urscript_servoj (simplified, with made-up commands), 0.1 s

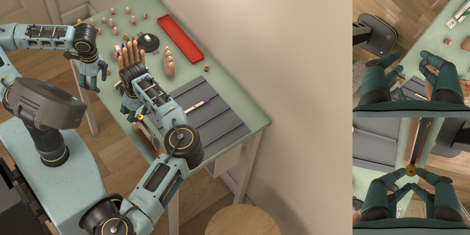R joints 95 -13 -100 75 99 -76 -106, 370 172 865, -2 8 -100, -97 -22 0, 17, tips 19 -17 130, 19 16 130, -19 5 131, -19 -5 131. L joints 105 96 -104 137 90 -92 -104, 321 336 895, 0 0 -100, 82 57 0, 35, tips 19 25 131, 19 -26 131, -19 -26 131, -19 26 131. Torso joints 626. Base. Camera -35 -615 2227, 31 43 -85, 80 -59 -1
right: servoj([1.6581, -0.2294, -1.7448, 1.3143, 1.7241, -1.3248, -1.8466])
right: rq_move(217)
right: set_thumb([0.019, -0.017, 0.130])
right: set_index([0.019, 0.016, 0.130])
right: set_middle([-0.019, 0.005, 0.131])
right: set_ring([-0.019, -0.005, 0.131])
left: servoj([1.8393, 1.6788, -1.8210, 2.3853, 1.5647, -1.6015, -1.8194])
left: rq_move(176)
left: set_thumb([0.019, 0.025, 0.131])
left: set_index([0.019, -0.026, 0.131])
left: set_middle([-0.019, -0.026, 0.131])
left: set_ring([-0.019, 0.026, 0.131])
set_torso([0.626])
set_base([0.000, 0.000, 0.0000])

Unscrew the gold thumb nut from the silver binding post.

right: servoj([1.6347, -0.2256, -1.7186, 1.3124, 1.7369, -1.3779, -2.4717])
right: rq_move(250)
right: set_thumb([0.019, 0.003, 0.121])
right: set_index([0.019, -0.016, 0.112])
right: set_middle([-0.019, -0.027, 0.108])
right: set_ring([-0.019, 0.027, 0.108])
left: servoj([1.8406, 1.6788, -1.8194, 2.3854, 1.5668, -1.6037, -1.8192])
left: rq_move(175)
left: set_thumb([0.019, 0.026, 0.131])
set_base([0.000, 0.000, 0.0001])
